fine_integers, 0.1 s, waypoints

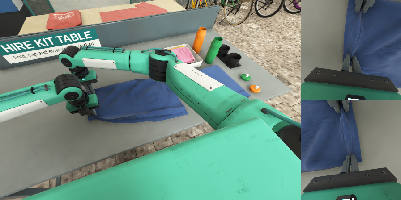R 625 141 18, -8 -1 -100, 3 100 -1, 5. L 486 147 18, 8 0 -100, -3 -100 0, 9. Base. Camera 123 -22 542, 55 -18 -82, -32 -95 0
62452,14129,1811,-394,-30638,120,501,48648,14746,1825,-31359,548,-1305,936,0,0,0

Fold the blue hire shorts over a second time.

62559,13827,2770,-577,-30621,183,656,48618,14373,2706,-31384,502,-1335,516,34,0,2
